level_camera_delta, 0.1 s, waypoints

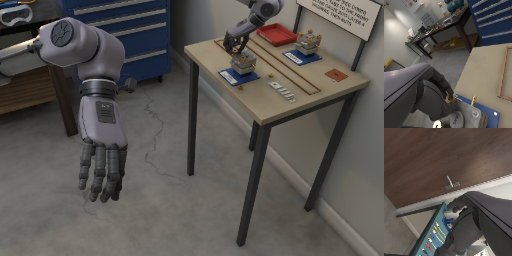R -158 505 438, -36 87 -35, 56 -10 -82, 96, tips 15 -12 123, 26 105 124, 5 106 125, -16 106 122, -40 102 103. L 185 694 1238, 0 100 -1, 99 0 -15, 14, tips 15 -32 124, 22 -62 125, 5 -61 126, -12 -42 56, -28 -40 51. Base. Camera 797, 2 66 75, 100 -3 0

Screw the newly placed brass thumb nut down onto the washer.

R500500500t500500500 L498500502501440500503t500502500i500497500m500498500r500500500l500500501 B500500500
